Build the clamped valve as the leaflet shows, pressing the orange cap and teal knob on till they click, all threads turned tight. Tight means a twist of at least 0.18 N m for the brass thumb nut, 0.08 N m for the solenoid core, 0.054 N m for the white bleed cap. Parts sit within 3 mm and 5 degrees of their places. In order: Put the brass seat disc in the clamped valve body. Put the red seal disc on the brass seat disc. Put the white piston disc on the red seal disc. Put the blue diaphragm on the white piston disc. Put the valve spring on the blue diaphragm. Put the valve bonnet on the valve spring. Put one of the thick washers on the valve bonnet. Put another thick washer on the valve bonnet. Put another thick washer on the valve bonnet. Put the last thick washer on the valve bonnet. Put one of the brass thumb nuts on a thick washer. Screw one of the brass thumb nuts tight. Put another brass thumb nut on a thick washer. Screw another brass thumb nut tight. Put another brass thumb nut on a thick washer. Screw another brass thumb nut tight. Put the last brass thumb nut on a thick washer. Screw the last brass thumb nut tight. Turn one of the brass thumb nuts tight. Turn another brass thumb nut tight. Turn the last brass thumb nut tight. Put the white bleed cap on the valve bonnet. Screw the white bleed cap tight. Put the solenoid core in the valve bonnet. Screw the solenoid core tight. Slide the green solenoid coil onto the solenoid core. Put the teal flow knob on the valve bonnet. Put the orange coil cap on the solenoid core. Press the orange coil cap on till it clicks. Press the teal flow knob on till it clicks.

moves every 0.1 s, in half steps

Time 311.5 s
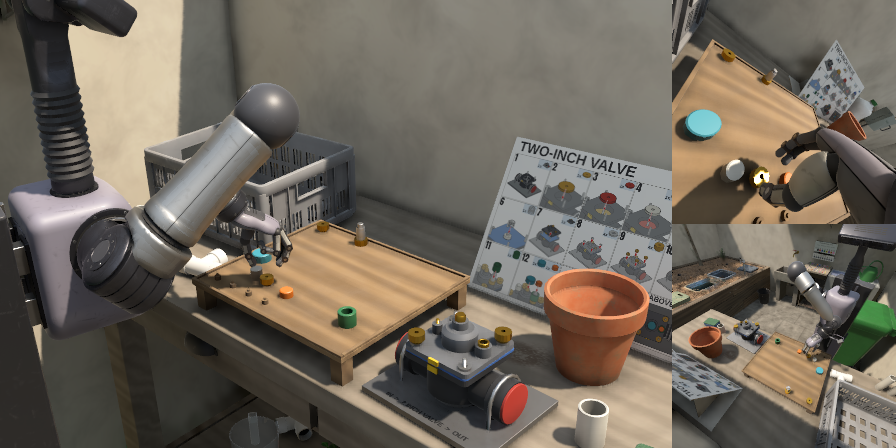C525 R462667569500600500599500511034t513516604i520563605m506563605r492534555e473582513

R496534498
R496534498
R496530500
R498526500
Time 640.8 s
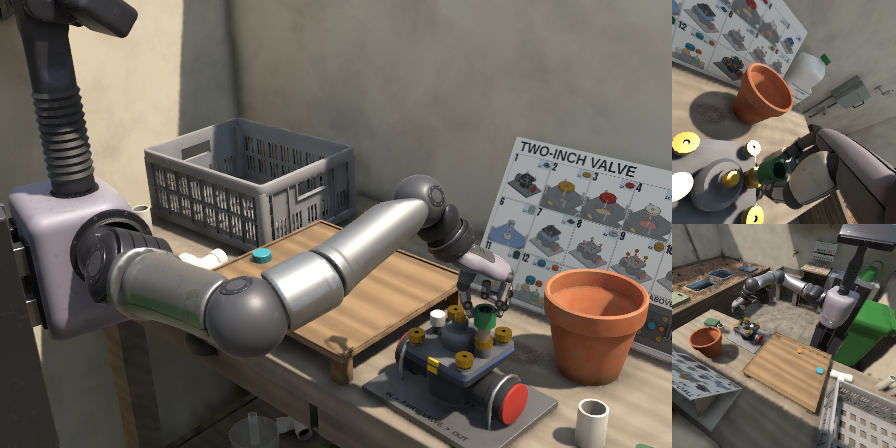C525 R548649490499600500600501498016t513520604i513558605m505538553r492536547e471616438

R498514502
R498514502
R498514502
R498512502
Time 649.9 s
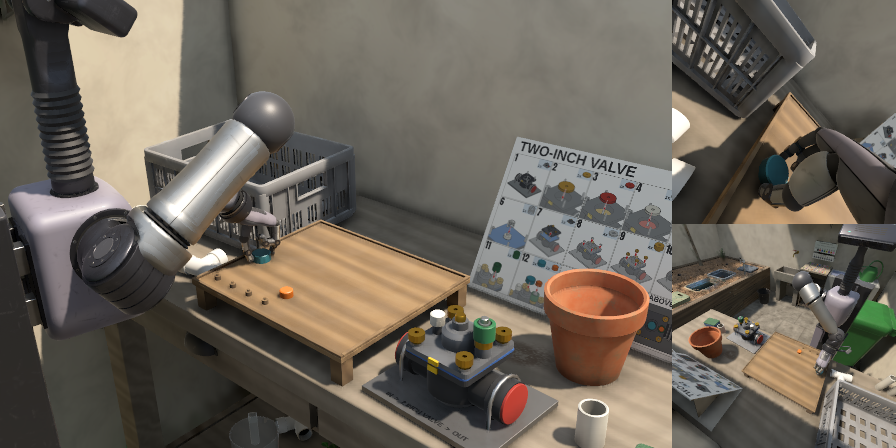C525 R457675594500600500580500560021t513515605i512563605m506536562r492534555e471588526

Rt501520495i502481495m500500497
Rt501521495i502480495r500500497
Rt501521494i502478494m500500497
Rm500500497r500500498
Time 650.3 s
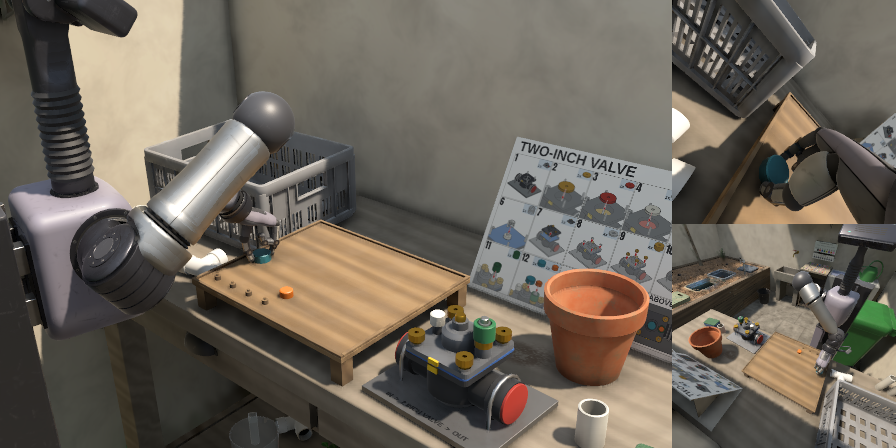C525 R457675594500600500580500560019t513517604i512561605m506536558r492534552e471588526

Rr500500498
Ri504478494m500500497r500500498
hold
Rm500500497r500500498
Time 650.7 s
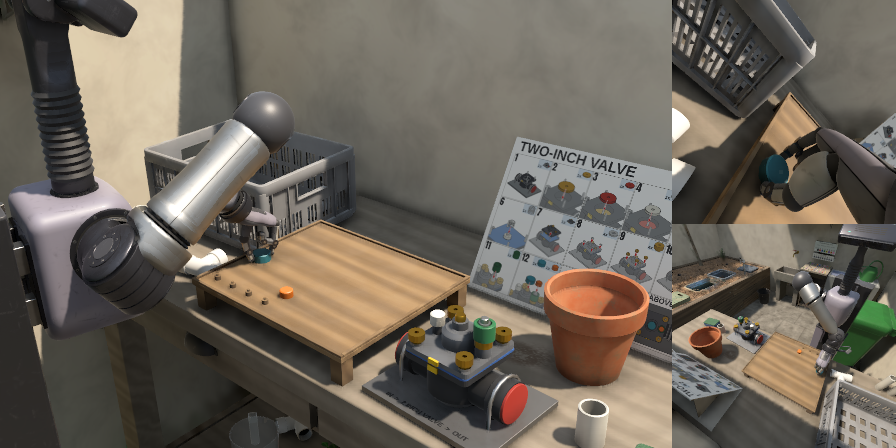C525 R457675594500600500580500560019t513517604i513561605m506536555r492534550e471588526

hold
hold
R500494500m500501499r500501498
R500488500
R498478500
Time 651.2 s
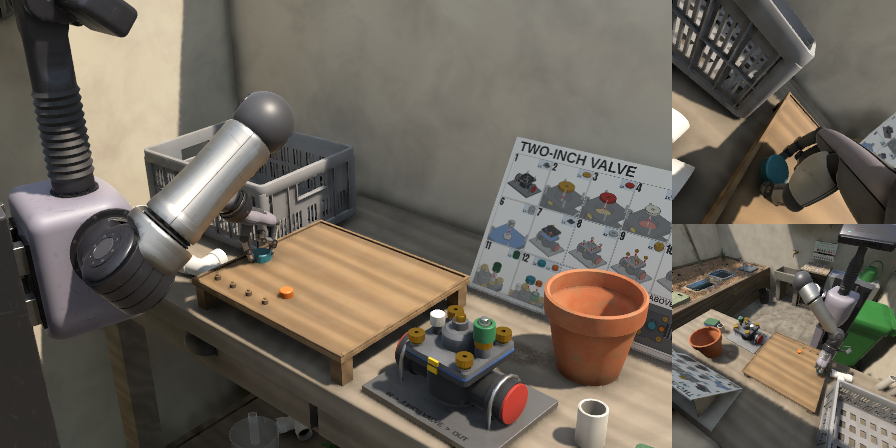C525 R457675594500600500580501560019t513517604i513561605m506537553r492535548e471588526

R498470500
R498460500r499501499
R498450500
R498432500
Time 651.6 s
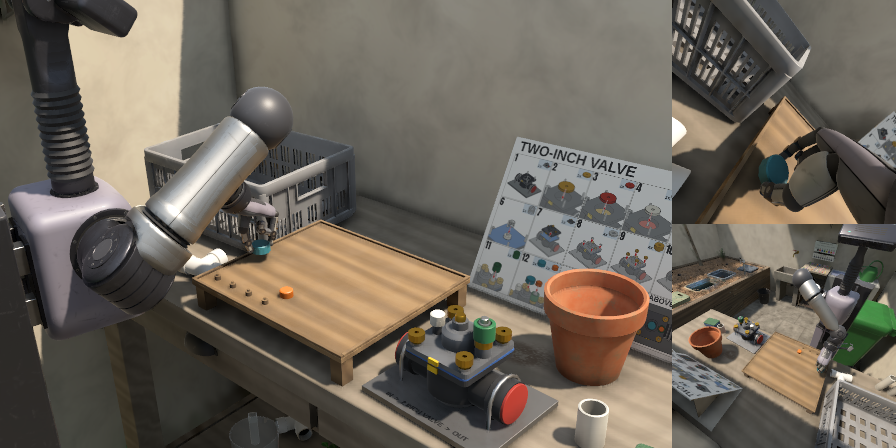C525 R457670594500600500580500560019t513517604i513561605m506537553r491536547e470585523

R500414498
R502390494
R509376487502502500500
R528380464500504500500
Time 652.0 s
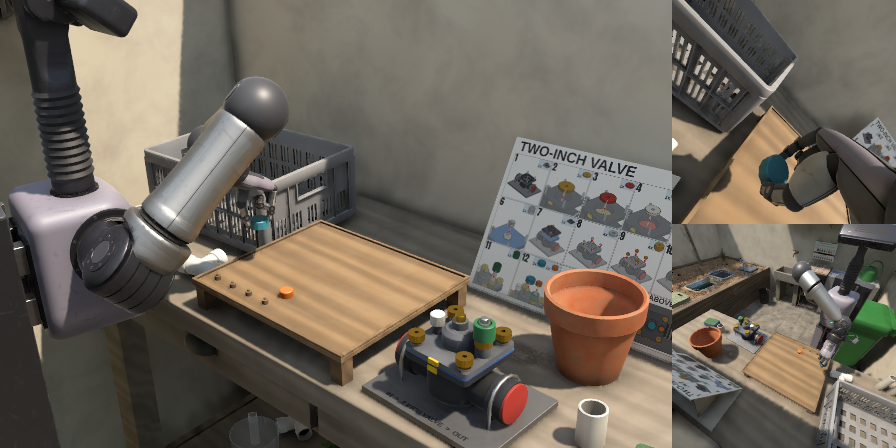C525 R458655593500600500580500560019t513517604i513561605m506537553r491536547e469580516

R550402437500508500500
R572436410500510500500t503521495
R586464395500512500500
R593486387500512500500
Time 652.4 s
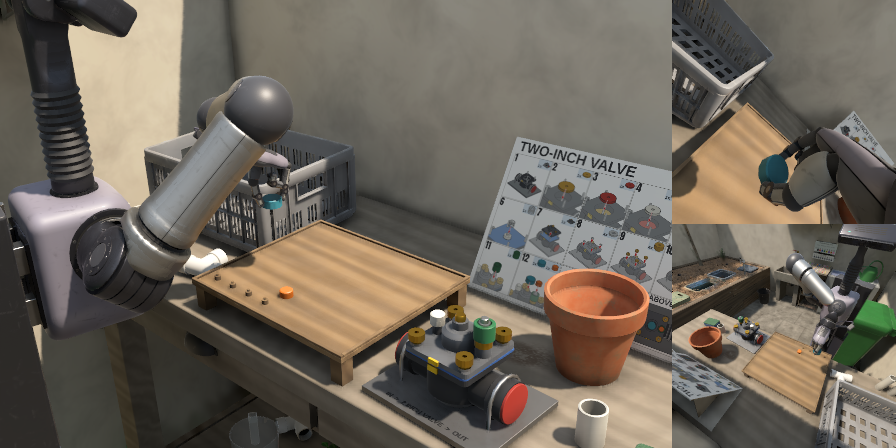C525 R467642582500600501583500556019t513517604i513561605m506537553r491536547e473576499

R595496386500514500500
R595500386500514500500e526538369
R595500386498514500500e520548371
R595500386498514500500
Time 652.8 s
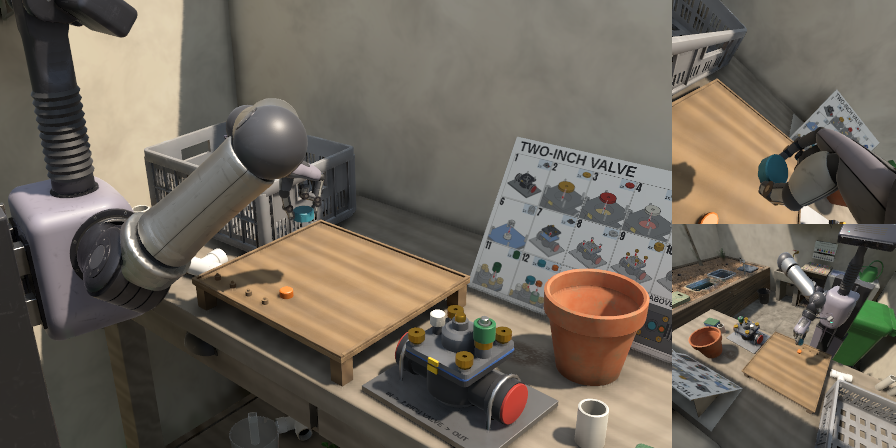C525 R483642564499600501587500550020t514517604i513561605m506537553r491536547e477581479

R595500386498514498500
R593500385500514498500
R593500385500514498500
R593500385500514500500
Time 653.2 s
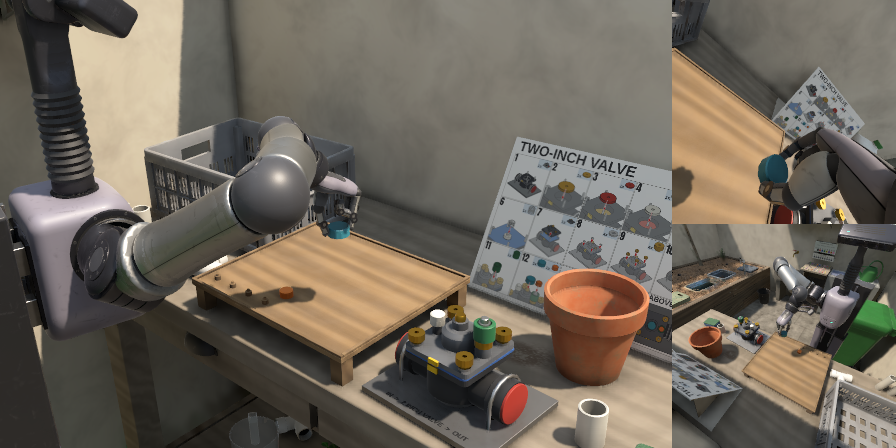C525 R498642546500600501590500543020t514517604i513561605m506537553r491536547e478591460

R595500386498514500500
R595500388498514500500
R593502387498514500500
R591500393498512500500
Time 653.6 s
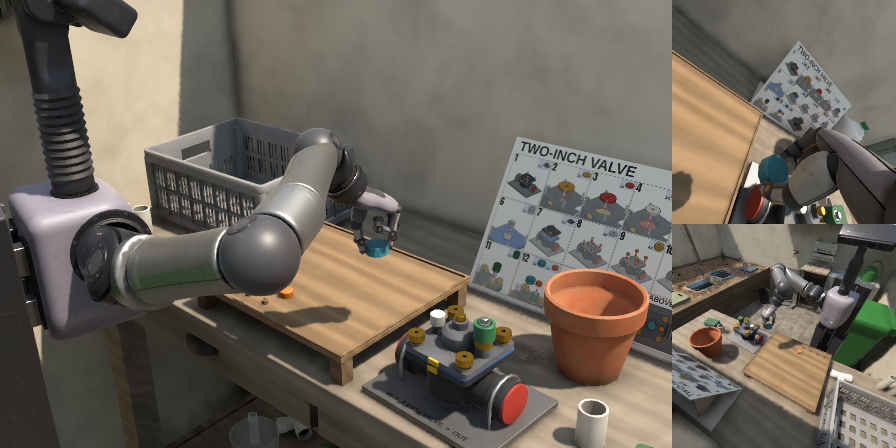C525 R513642529500600501593500537020t514517604i513561605m506537553r491536547e475603446

R586500397498512500500
R580500405500512498500
R574500410500512498500
R567502418500510498500
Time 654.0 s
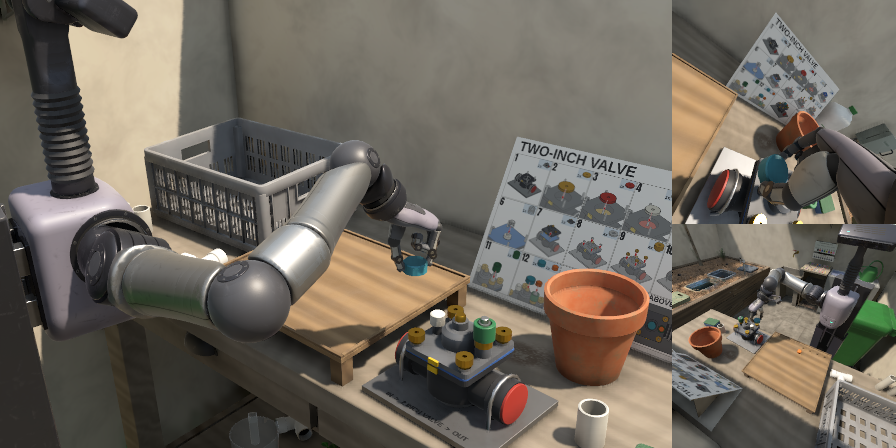C525 R527642513500600501595500531020t514517604i513561605m506537553r491536547e472613439

R561502426498508500500
R556506433498508500500
R550510443498508500500
R539518454
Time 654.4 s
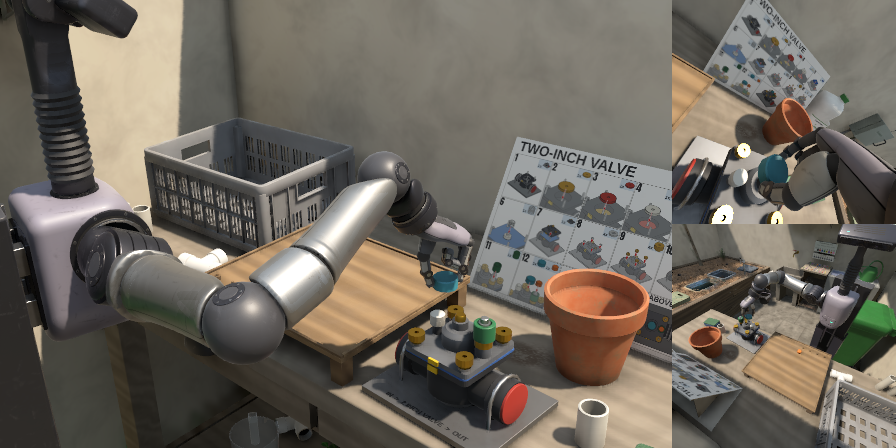C525 R536643502500600501596500526020t514517604i513561605m506537553r491536547e470617436

R528528468
R515532481
R509532490500502498500
R502528498
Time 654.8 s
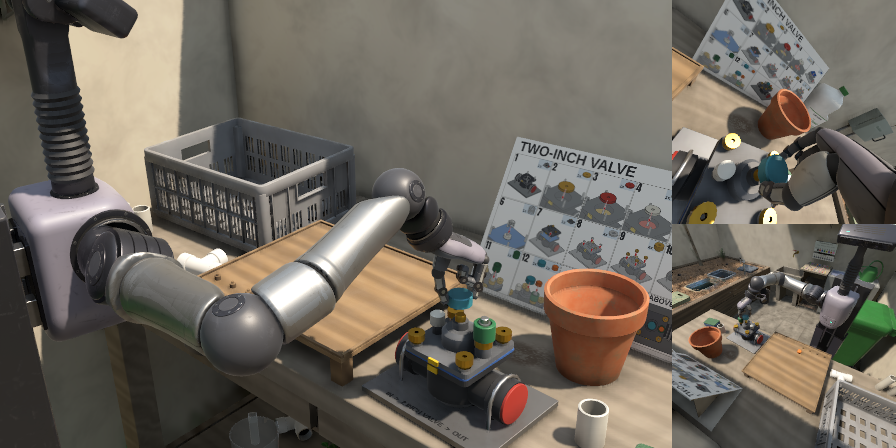C525 R540647498500600500597500525020t514517604i513561605m506537553r491536547e469620435

R500522500
hold
R498506502
hold
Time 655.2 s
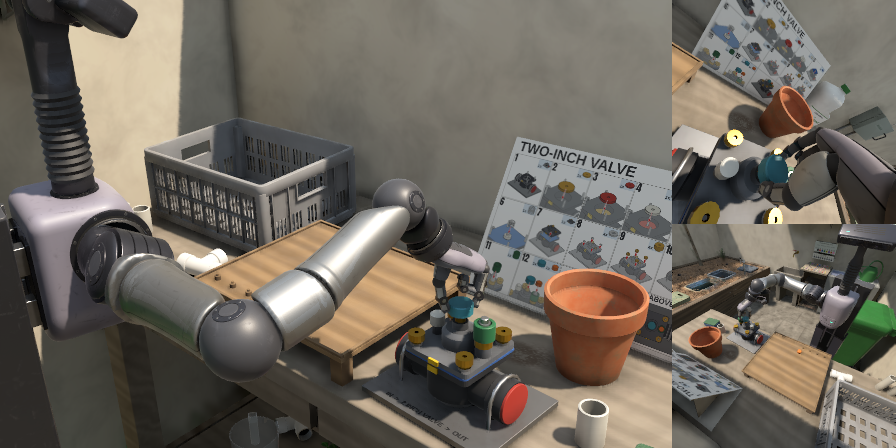C525 R540650498501600501597499524020t514517604i513561605m506537553r491536547e469621435

Rt500522494i502479494
hold
hold
hold
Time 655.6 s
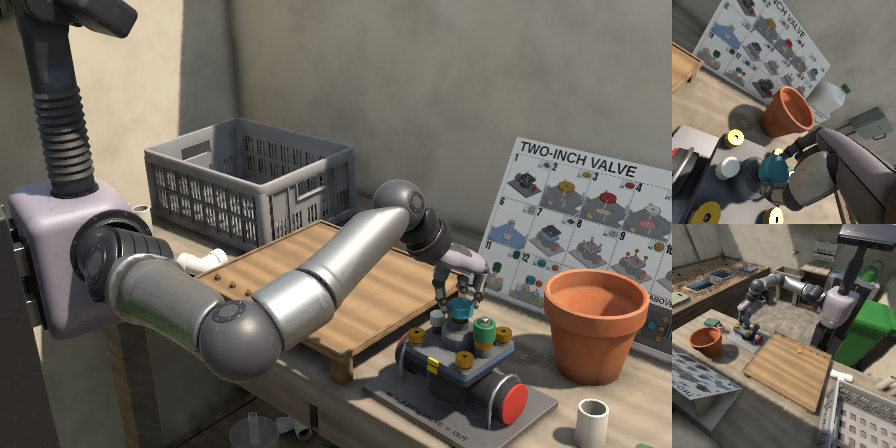C525 R540650498501600501597499524019t513517604i513561605m506537553r491536547e469621435

R500500504
R502504504
R500508504
R500512502
R498512502
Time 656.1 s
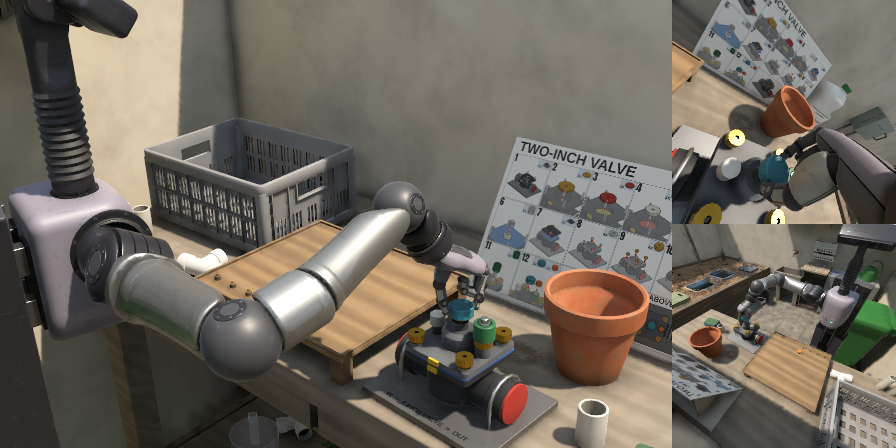C525 R540652498501600501597499525019t513517604i513561605m506537553r491536547e469621435

R498514502
R498514502
R500512502
hold
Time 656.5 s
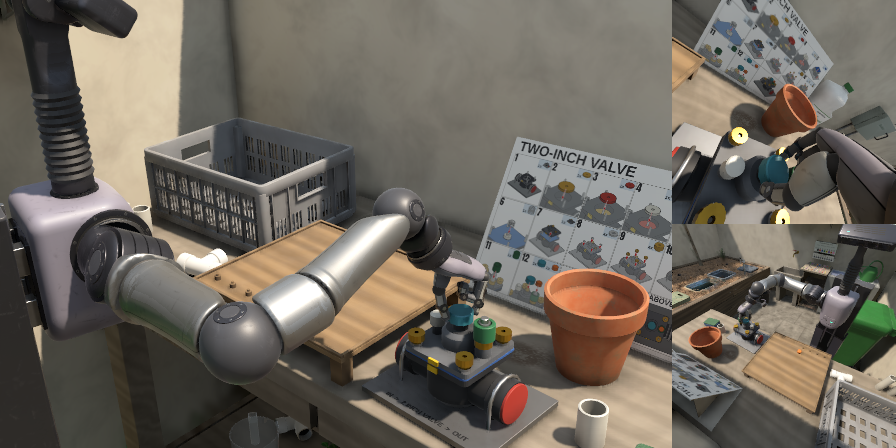C525 R540654498501600501597499525019t513517604i513561605m506537553r491536547e469622435

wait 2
Rt501516496i502484496
Rt501506499i501494499
Rt500499500i500501500
Rt500498500i500502500
Rt500497500i500503500
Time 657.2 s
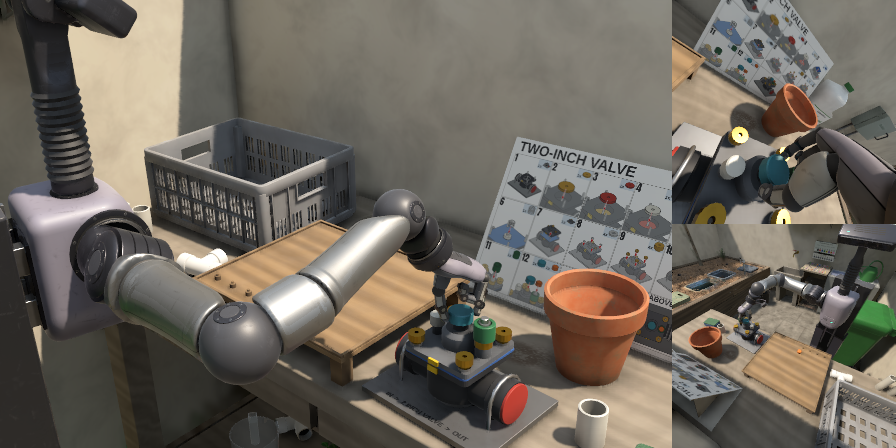C525 R540654498501600501597499525023t513514604i513563605m506537553r491536547e469622435

Rt500496500i500504500
Rt500493500i500507500m500499504r500499504
Rt500495500i500505500m500500505
Rt500498500m500500505r501499504
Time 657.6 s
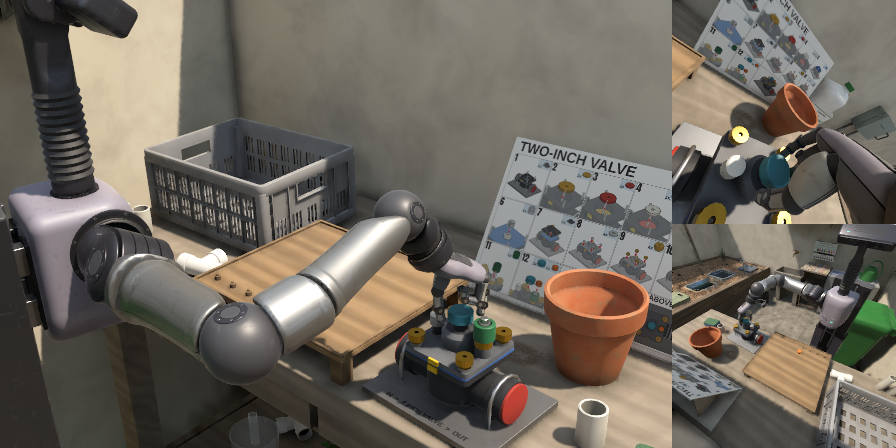C525 R540654498501600501597499524032t513509604i513569605m506537557r491535550e469622435

Rm500500505r501499505
R498498502m500500505
R498490502r500499504
R498480502
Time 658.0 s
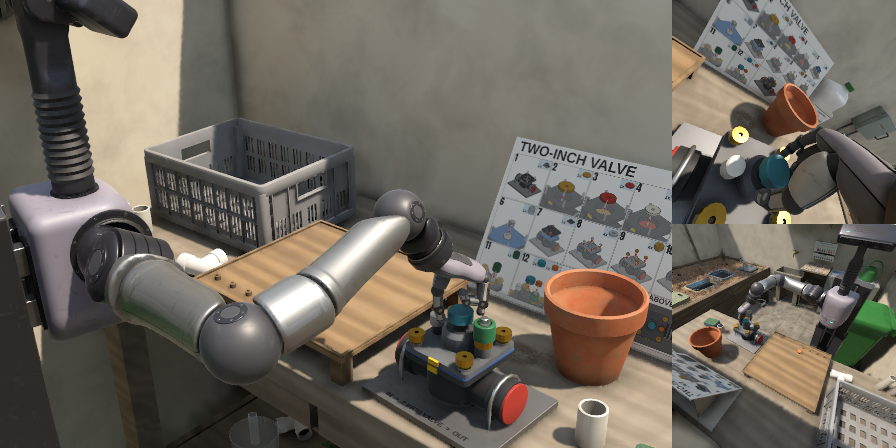C525 R540654498501600501597499524031t513509604i513570605m506537562r492534555e469622435

R498468502
R498458502
R494448508500502500500
R483444517500506500500t500502500i500499500
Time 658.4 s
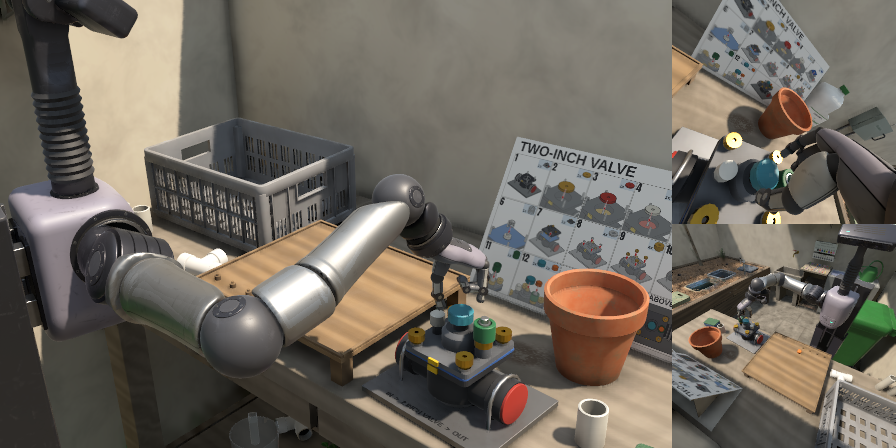C525 R540648498501600501597499524031t513509604i513570605m506537562r492533555e469620435

R455454541500518502500t500501500
R426468566500528502500
R403482586500538502500t500506500i500494500m500500499r500500499
R390492596498542500500t500502500i500498500m499500500r500501500
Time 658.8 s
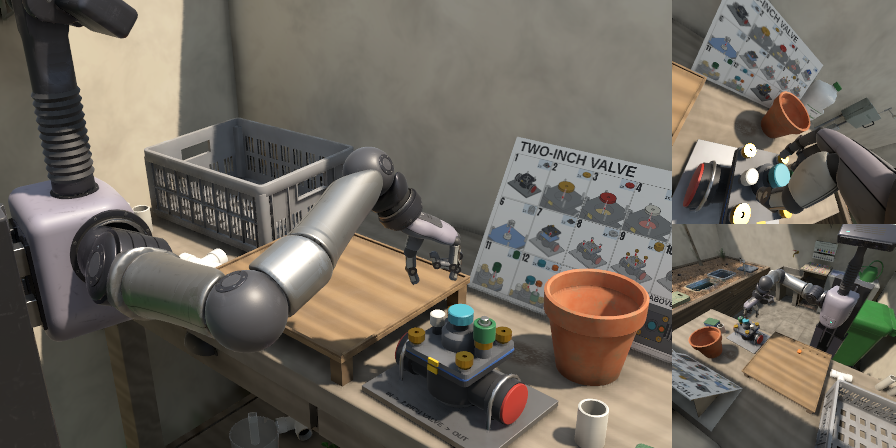C525 R529643508500600501600500510026t513512604i513566605m506537562r492534555e471614438

R388498599498542500500t500507500i500493500e528416560
R388500599500542500500t500499500i500501500m500500501r500500501
R388500599500544500500i500501500
R388500599500544500500t500498500i500502500
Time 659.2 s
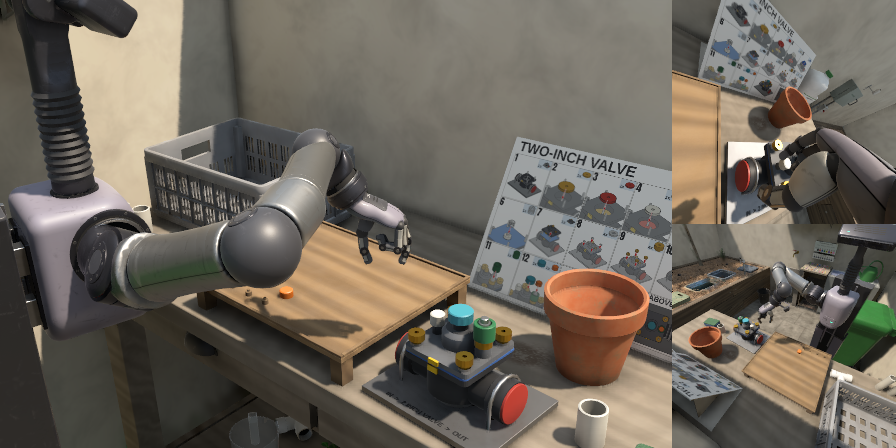C525 R512642523500600500599500487025t513513604i513566605m505537563r492534556e475600449

R386500599500544502500
R386500599500544502500t500501500i500499500
R386500599500544502500t500506499i500494499m500500499r500500499
R388498597500542500500t500502500i500498500m500499500
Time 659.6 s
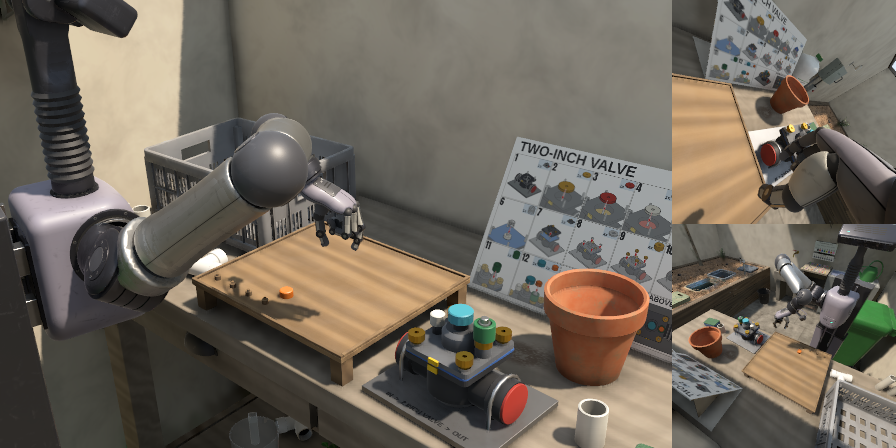C525 R494642538500600499593500464021t513515604i513563605m505537562r492534556e477584469

R392500596500540500500t500507499i500494499m500500499
R398502590500538500500t500500501i500500501m500500501
R407516581502536502500t500499500i500501500m500501500
R418530571502532502500m500500501
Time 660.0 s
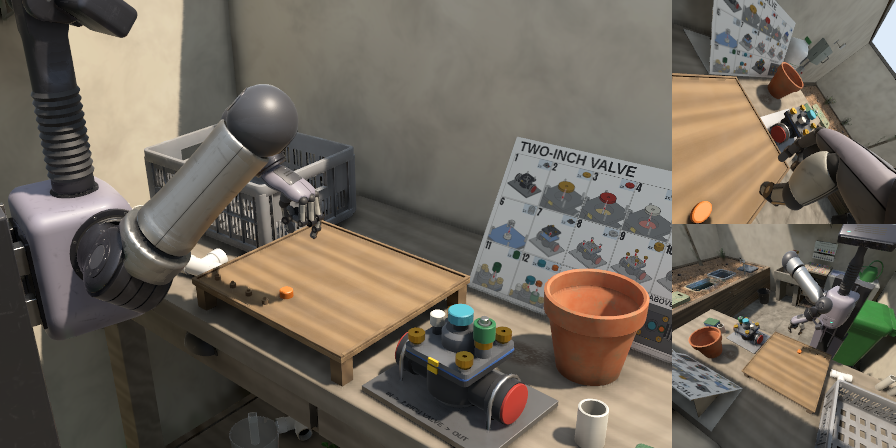C525 R479643551500600500584500446020t513517604i513562605m505537562r492534555e474577492

R435550556500524502500
R454564539500516500500
R473570522500510500500e508526559
R485572511
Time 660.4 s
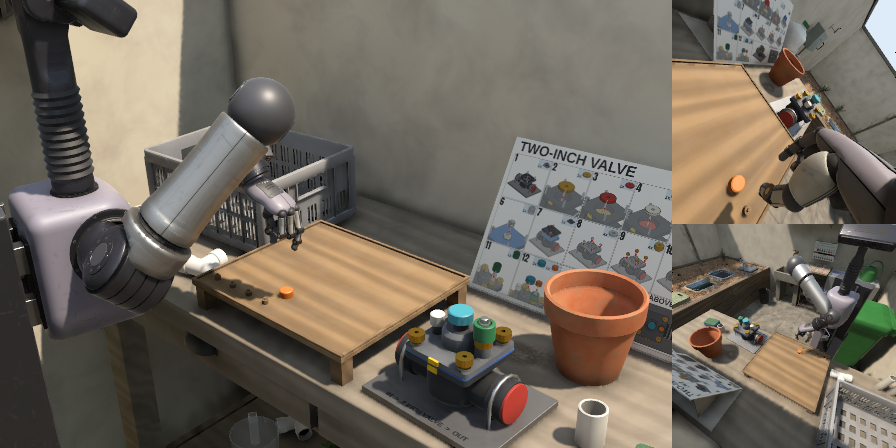C525 R472653557500600500579500438021t513516604i513563605m505537563r492534555e472578506

R494566504m500500499
R498558500
R498550500
R498540500
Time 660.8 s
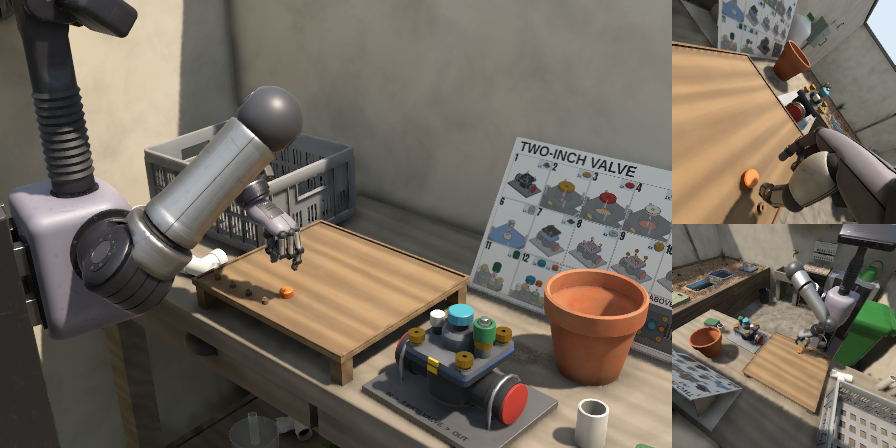C525 R471662558499600500578500438021t513516604i513563605m505537562r492534555e474582510

R498530500
R498522500
hold
hold
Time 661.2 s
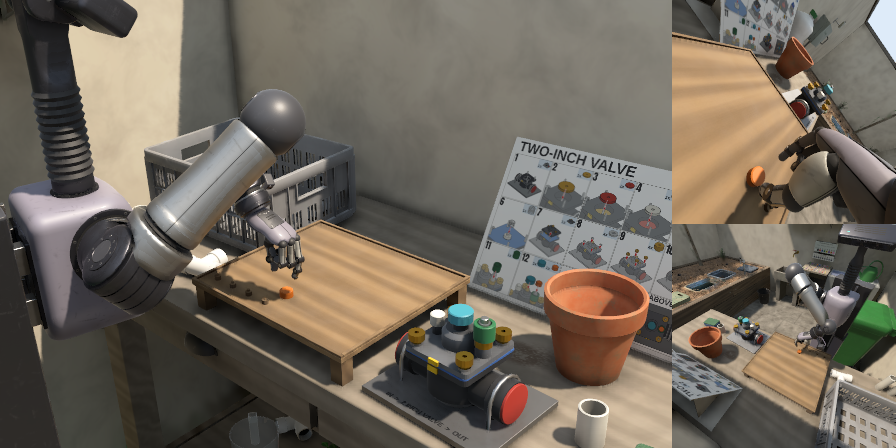C525 R471666557499600500578500438021t513516604i513563605m505537562r492534555e475584512

hold
R500500502
hold
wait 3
R498510500
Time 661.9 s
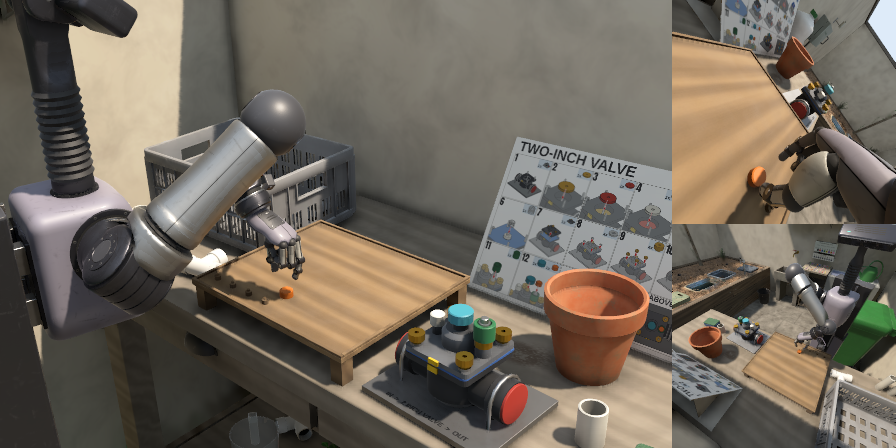C525 R472666558499600500578500438021t513516604i513563605m505537562r492534555e475584512

R498520500
R498530500
R498534500
R498534500
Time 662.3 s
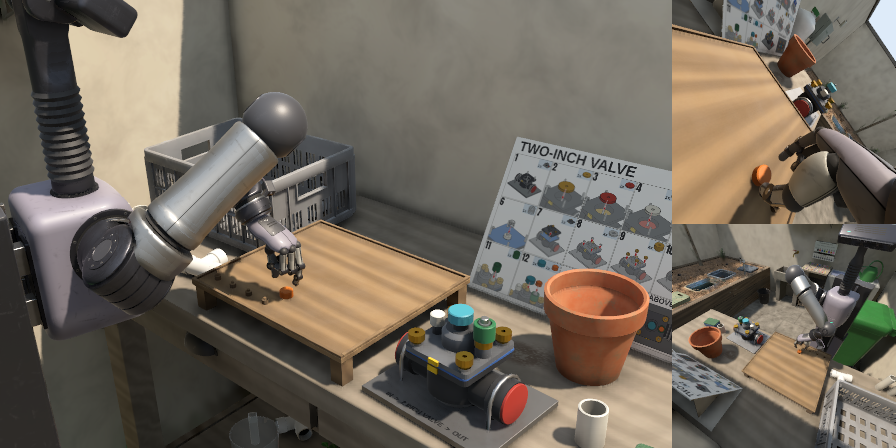C525 R472670558499600500578500438021t513516604i513563605m505537562r492534555e476586514

R498530500
R498524500500500498500
R500520500
R498516500
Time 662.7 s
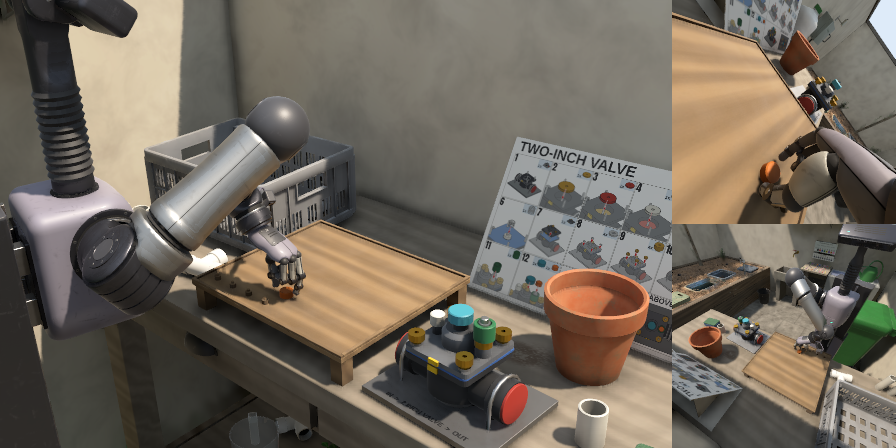C525 R472674558500600500578500438021t513516604i513563605m505537562r492534555e476588516

R498512500
hold
hold
hold
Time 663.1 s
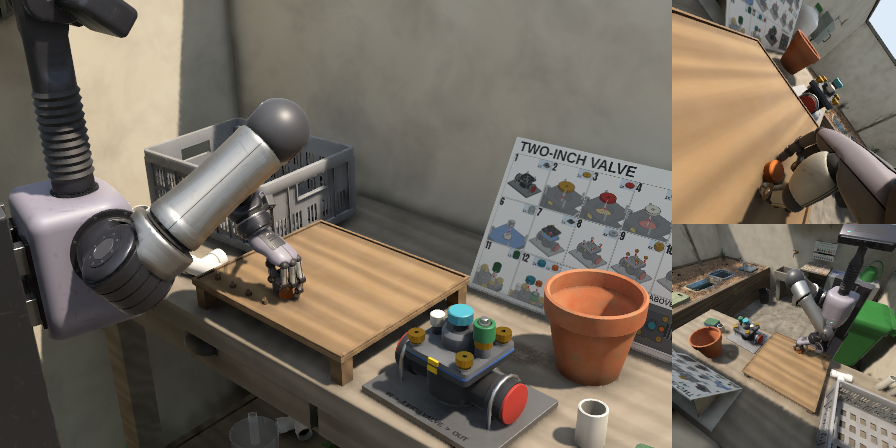C525 R471676558500600500578500438021t513516604i513563605m505537562r492534555e476588517

Rt500504500i500497500
Ri500496500
Rt500504500
Rt500504500i500496500
Ri500496500
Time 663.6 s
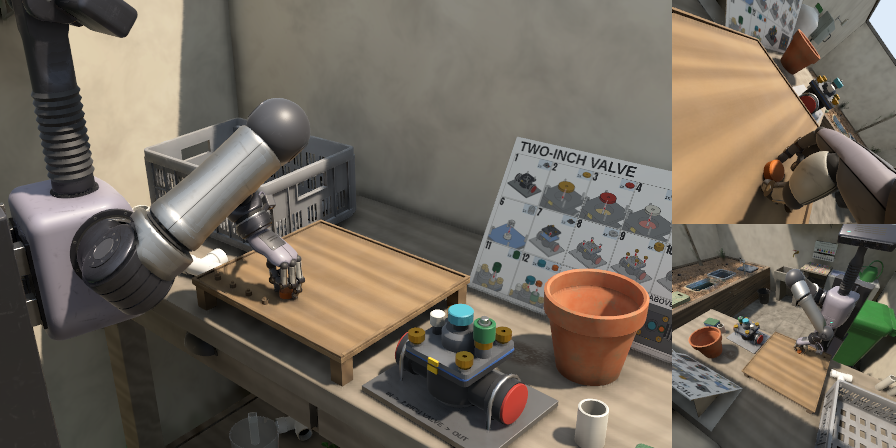C525 R471676558500600500578500438015t513520604i513559605m505537562r492534555e476588517

Rt500503500i500496500
Rt500503500i500496500
Rt499500500i500499500
Rt500506499i501494499m500500499
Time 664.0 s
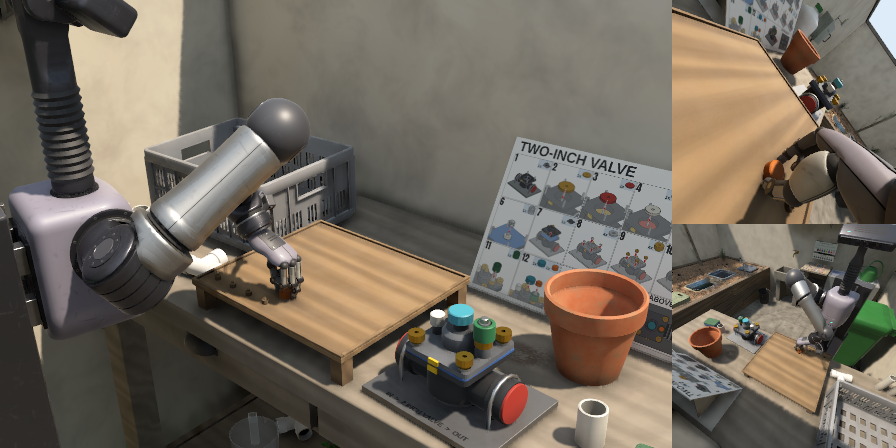C525 R471676558500600500578500438012t513522604i513557605m505537562r492534555e476588517

Rt501512496i502488496m500500497r500500498
Rt501516495i502484495
Rm500500497r500500497
Rt501516495i502485495m500500497
